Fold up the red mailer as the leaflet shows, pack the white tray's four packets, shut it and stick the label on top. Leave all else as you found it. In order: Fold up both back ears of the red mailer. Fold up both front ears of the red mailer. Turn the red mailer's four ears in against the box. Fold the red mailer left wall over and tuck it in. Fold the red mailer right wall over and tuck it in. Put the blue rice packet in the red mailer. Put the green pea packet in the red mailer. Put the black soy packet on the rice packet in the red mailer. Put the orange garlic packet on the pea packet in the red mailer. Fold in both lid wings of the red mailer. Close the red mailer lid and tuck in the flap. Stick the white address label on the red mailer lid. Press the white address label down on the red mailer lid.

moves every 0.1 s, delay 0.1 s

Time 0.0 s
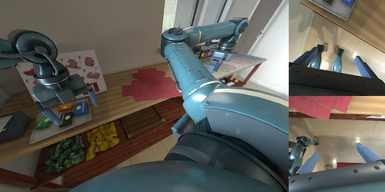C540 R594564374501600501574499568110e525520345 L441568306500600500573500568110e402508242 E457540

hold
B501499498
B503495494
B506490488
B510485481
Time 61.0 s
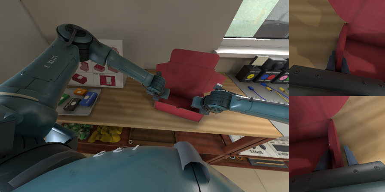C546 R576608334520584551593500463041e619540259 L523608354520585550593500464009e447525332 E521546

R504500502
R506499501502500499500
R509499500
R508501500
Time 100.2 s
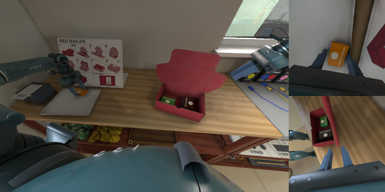C546 R599561341448584517537504593026e619530258 L395608364500600500525500597052e379538291 E521546

L500500500500500500496
hold
L500500500500500500496
hold
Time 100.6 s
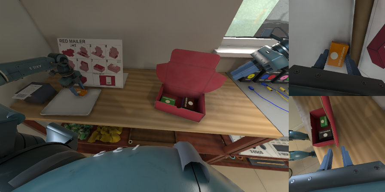C546 R599561341448584517537504593026e619530258 L395608364500600500525500597046e379538291 E521546

L500500500500500500496
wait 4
L500488500
L502475499
L509463496
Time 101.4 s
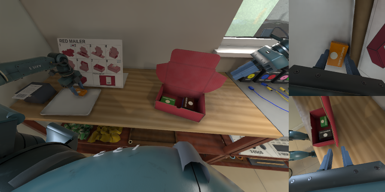C546 R599561341448584517537504593026e619530258 L395606364500600500525500597045e379538291 E521546

L518458493
L530463488500501500500
L540475484
L547487481499502500500
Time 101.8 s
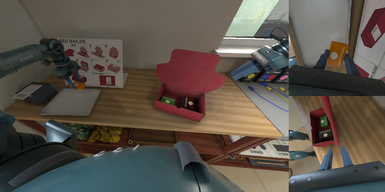C546 R599561341448584517537504593026e619530258 L403590361500600501526499597045e378537289 E521546

L550495480
L550498480500502499500
L549498480500502499500
L550498480e510492515
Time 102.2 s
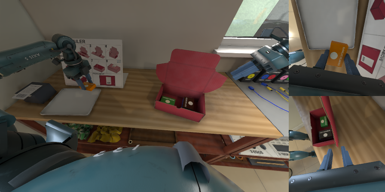C546 R599561341448584517537504593026e619530258 L423586352500600501528500596045e379536291 E521546

L550498481499501500500e512489519
L550498481500502500500e515490522
L550498480e518491524
L550498480499502499500e522488526
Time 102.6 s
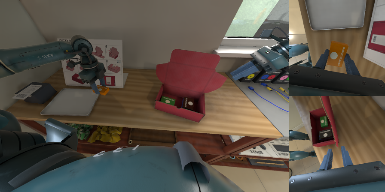C546 R599562341448584517537504593026e619530258 L445586344499600501530500595045e384532299 E521546

L550498480499502499500e525486527
L550498480
L550498480500502500500
L549498480
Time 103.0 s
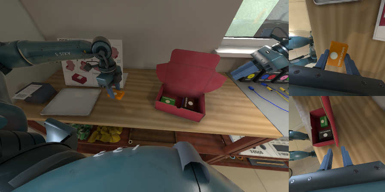C546 R599561341448584517537504593026e619530258 L466585335500600500532500595045e395527311 E521546

L550498481500502499500
L550498483e544486523
L551498488500502499500
L550498501
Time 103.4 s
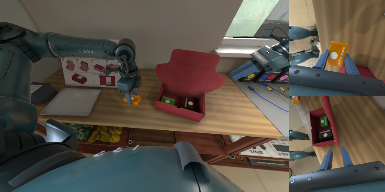C546 R599561341448584517537504593026e619530258 L488584327500600500535500594045e413522322 E521546

L550499512500501500500
L549499520500501500500
L548500524
L547500525
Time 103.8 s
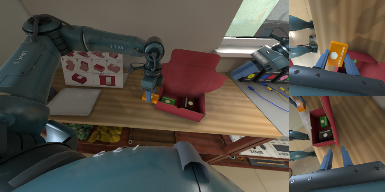C546 R599561341448584517537504593026e619530258 L510583330499600500537501593045e435520329 E521546

L547501525
L543510524
L536521521
L522536514
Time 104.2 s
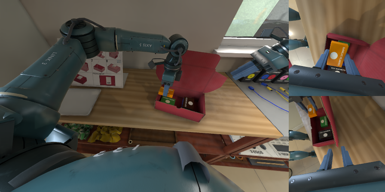C546 R599561341448584517537504593026e619530258 L530585340499600499537501593045e455523331 E521546

L508545507
L500537503
L498522501e500506500
L499509500e500501500
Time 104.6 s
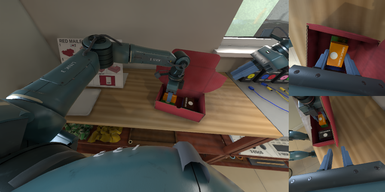C546 R599561341448584517537504593026e619530258 L536601343500600500537500593045e463532331 E521546

hold
hold
hold
hold
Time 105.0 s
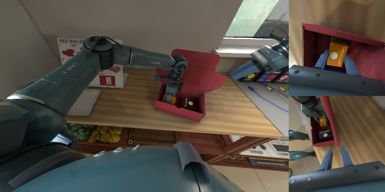C546 R599561341448584517537504593026e619530258 L535603343500600500537500593045e463532331 E521546

hold
L500499500500500500513
hold
L500500500
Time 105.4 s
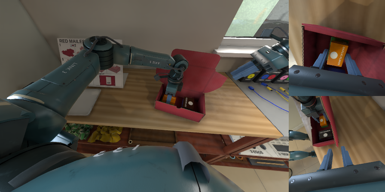C546 R599561341448584517537504593026e619530258 L535603343500600500537500593055e463532331 E521546

hold
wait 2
L500488500
L500467500
L496453503499500498500
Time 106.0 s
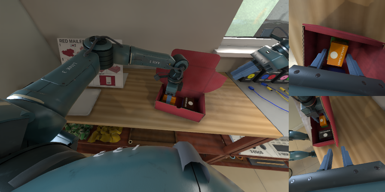C546 R599561341448584517537504593026e619530258 L535602343500600500537500593058e462531331 E521546

L489450507498500496500
L480456514497500492468
L473464520495500489500
L468471523494500487500
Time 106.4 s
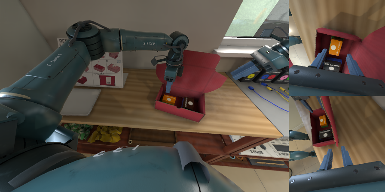C546 R599561341448584517537504593026e619530258 L531582346506600498537500593057e454523331 E521546

L467473524494500486500
L468473526494500486500
L469474528494500487500
L481479534494500488500
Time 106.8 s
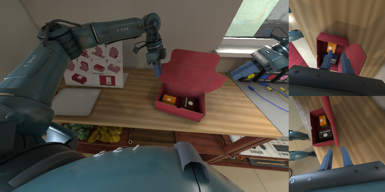C546 R599561341448584517537504593026e619530258 L517569357527596489537500593026e435524330 E521546

L500488542495500489500
L510495536497500492500
L507499518
L502500504500500500500
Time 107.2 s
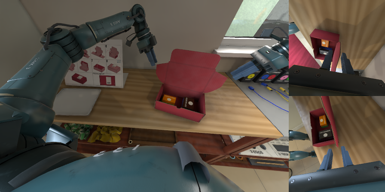C546 R599561341448584517537504593026e619530258 L514563372541589482537501593026e437527331 E521546

hold
hold
R495509501501500499500 L505510498
R489518501503500499488 L509519496500500500488e500505500
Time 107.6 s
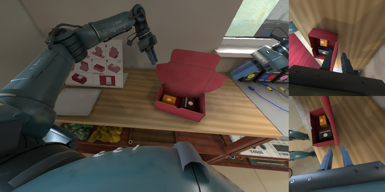C546 R599561341448584517537504593026e619530258 L515563373541589482537502593026e439527331 E521546

R486523503 L512525495
R487522504501500500478 L511523495500500500478
R492513503 L507515497
R497504501
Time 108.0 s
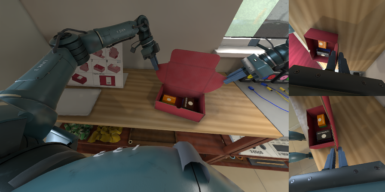C546 R594570342449584519537501593005e620534257 L519572371541589482538502593005e440530332 E521546

hold
R498501500499502500500 L501502499500497500500
R495501495499514499500 L500502494500485500500
R492501489500528499500 L498502488501472500500
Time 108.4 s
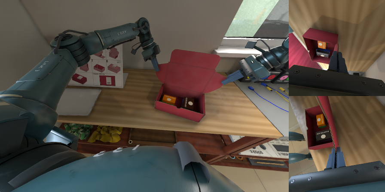C546 R593571342449584520539501592002e620535257 L519573371542589482536501593002e439531332 E521546

R488501487501535499500e519493461 L499502483501465500500
R487501487501536499500e513488468 L501503483501463499500
R485502489501536499500 L503503483501463499500
R484502490502536500500 L505503483502463499500
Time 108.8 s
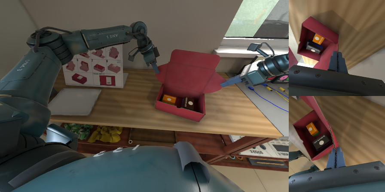C546 R590571337465584542576499565002e628532242 L518573366545589505490499600002e426527329 E521546

R483503492503536500500 L507504484502464498500
R482504493504536500500 L508504484503464497500e510481499
R482504495504536501500 L510505485503464496500
R482505497505536501500 L511505486503464496500
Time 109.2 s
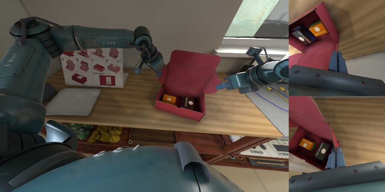C546 R583571333494581558599496516002e628528239 L520573359538586533440497580002e425520327 E521546

R482505499506536502500 L512506488503464495500
R484506500508533502500 L511506489504466494500
R489508497511521499500e487501525 L505509490508479493500
R494510493514508496500 L500511491512492493500
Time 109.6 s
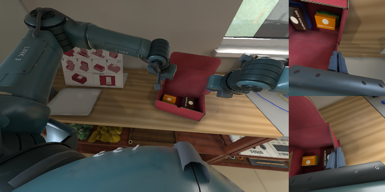C546 R575573332524574562594499465002e622527252 L525575353523581554408500539002e438516329 E521546

R497512491515501494500 L496512491514499494500
R498512491515501494500 L496513492515500495500e504509503
R498512492515501494500 L497513493515499494500e509509503
R497511493514501495514 L497512494514499494500
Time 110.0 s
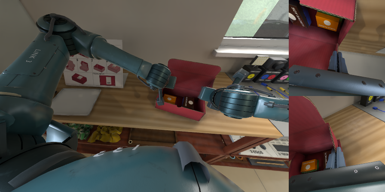C546 R573578328533556576591502459002e621532255 L524579349527564572406502533002e441520330 E521546

R498507495508500497500 L498508496508499497500
R499502498502500499500
R500500500
R500500499497500501500 L500501500500500500500
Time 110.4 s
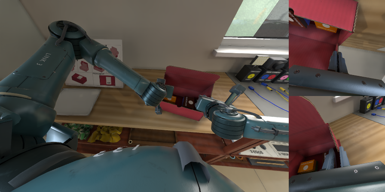C546 R572580326536544582591503459016e621537256 L524582347529553580406503533002e444523331 E521546

R498498492485498504500e506494490 Le501501500
R496493483473495508500e509496484 Le500500500
R490477479477493506500e508490486
R486461478488492501528e501479494
